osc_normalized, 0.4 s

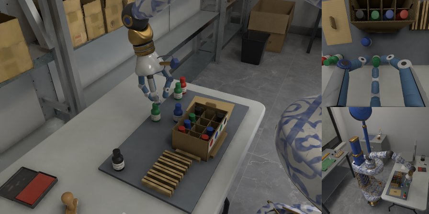R 590 68 668, -23 -7 -97, 30 94 -14, 28, tips 0 -22 146, 19 11 146, -19 11 146. Base. Camera 90 579 1147, 56 -59 -59, -73 -68 -3

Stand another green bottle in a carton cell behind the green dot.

[0.052, 0.017, -0.007, 0.014, 0.003, 0.014, 0.60, 0.000, 0.000, 0.000, 0.000, 0.000, 0.000, 0.000, 0.000, 0.000, 0.000, 0.000, 0.000]
